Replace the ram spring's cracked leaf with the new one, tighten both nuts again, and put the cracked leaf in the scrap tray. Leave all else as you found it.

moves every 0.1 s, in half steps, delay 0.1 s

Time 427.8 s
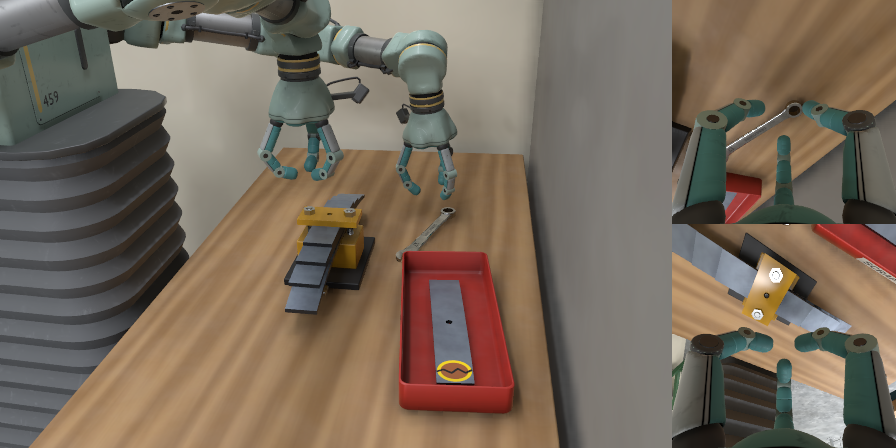C526 R486594471500600500480500402027t500478632i519511632m482511632e459513409 L541621524509599505553491584050t500533647i529484646m471483647e479559565

L503494507503476507500
L499498504503486502500
hold
hold
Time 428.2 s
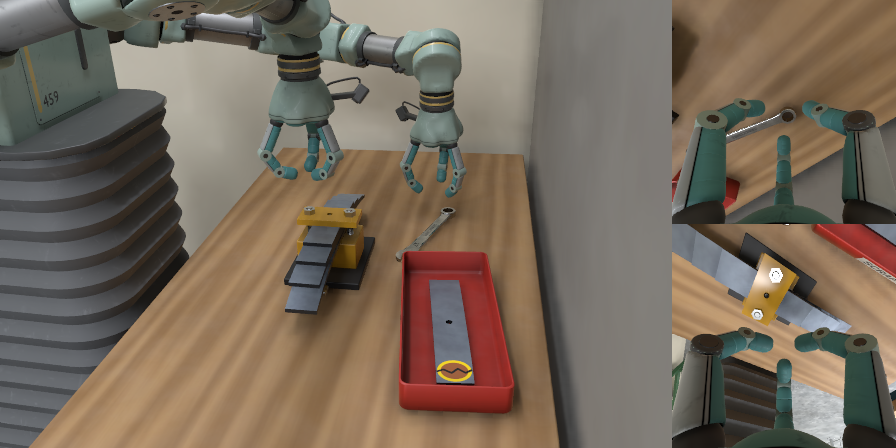C526 R486594471500600500480500402027t500478632i519511632m482511632e459513409 L542621526503600508538491592050t500533647i529484646m471483647e481558560

L497496498500500500500
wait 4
Lt500503501i502499501m498499500
Lt500515504i512493504m488493503
Lt500529504i527484504m473485503
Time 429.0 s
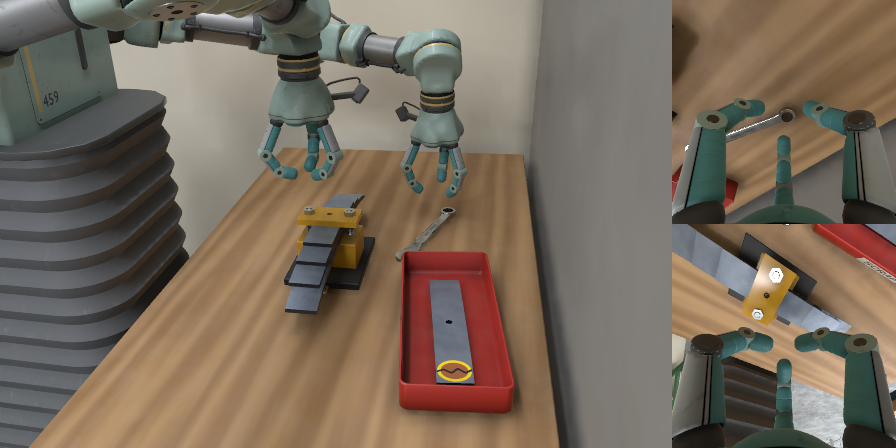C526 R486594471500600500480500402027t500478632i519511632m482511632e459513409 L542621526503600508537491592053t500534647i530483647m470483647e481558560

Lt500541500i536479500m465480500
Lt500534496i531482496m469482496
Lt500520496m481489496
Lt500509497
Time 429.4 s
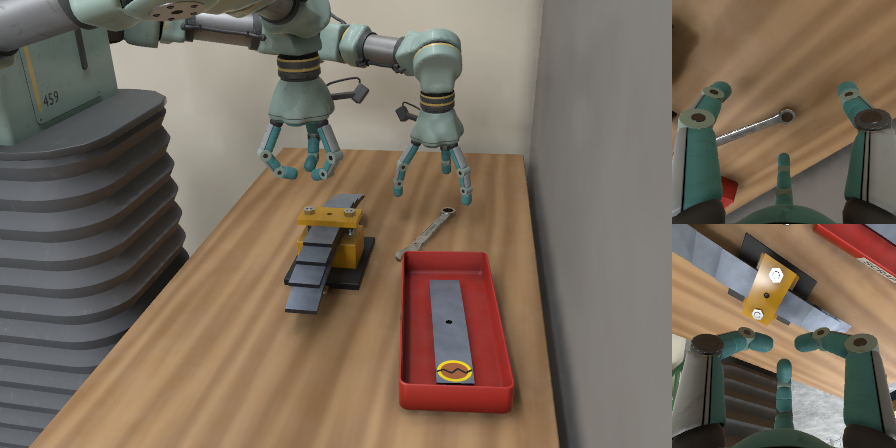C526 R486594471500600500480500402027t500478632i519511632m482511632e459513409 L542621526503600508537491592137t500577648i566462648m434462648e481558560

hold
hold
hold
Lt500487500i492504500m508504500
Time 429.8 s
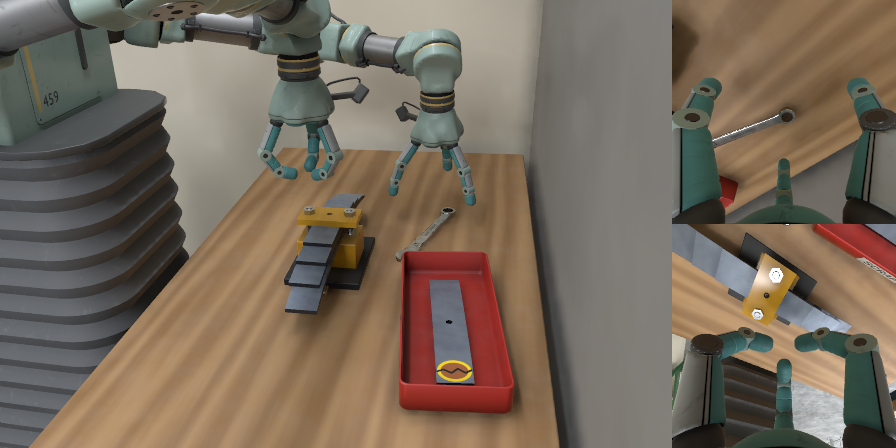C526 R486594471500600500480500402027t500478632i519511632m482511632e459513409 L542621526503600508537491592142t500583646i571459647m429459647e481558560

Li489506500m511506500
Lt500488500i490506500m510506500
Lt500493500i491505500m509505500
Lt500494500i490506500m509506500
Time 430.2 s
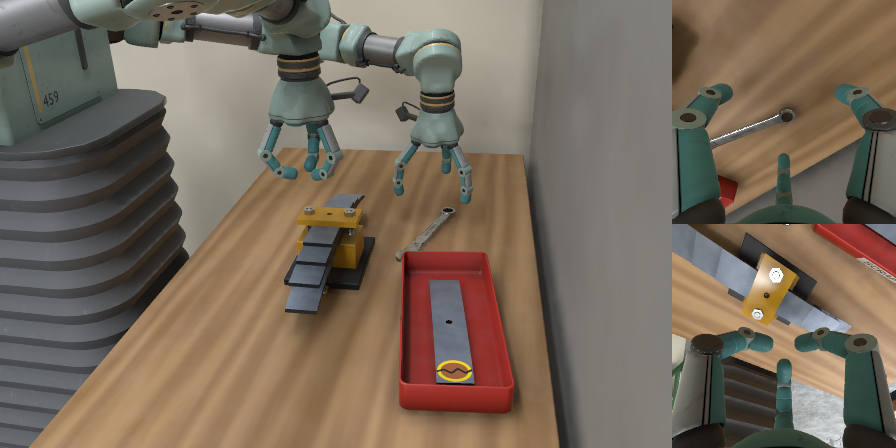C526 R486594471500600500480500402027t500478632i519511632m482511632e459513409 L542621526503600508537491592122t500569647i560465647m440465647e481558560

Lt500495500i490506500m509506500
Lt500495500i490506500m509505500
Lt500494500i490506500m509505500
Lt500493500i490506500m510505500
